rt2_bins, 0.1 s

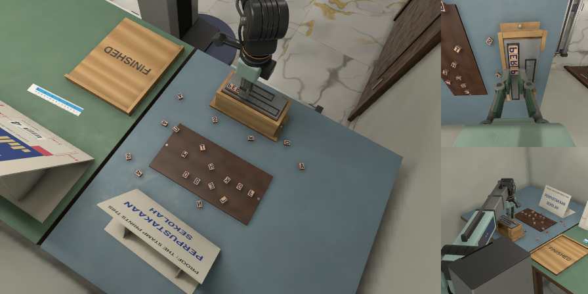R 491 -564 118, 0 0 -100, 1 100 0, 15. Camera 603 -979 743, -13 36 -92, 86 50 7

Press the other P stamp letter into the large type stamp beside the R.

0 127 128 125 128 128 128 255
